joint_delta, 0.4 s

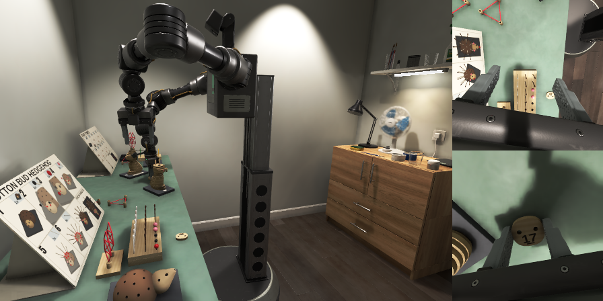R joints 74 17 -122 89 -53 -15 -34, 455 -160 33, 0 0 -100, 26 -97 0, 44. L joints 104 52 -106 122 -69 10 -115, 439 275 322, -3 -23 -97, -99 10 0, 78. Torso joints 875. Base. Camera 297 1176 480, -20 -96 -22, -98 20 2

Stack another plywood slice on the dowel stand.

R584515578647371516852490 L500501500500500501499500 B500500500
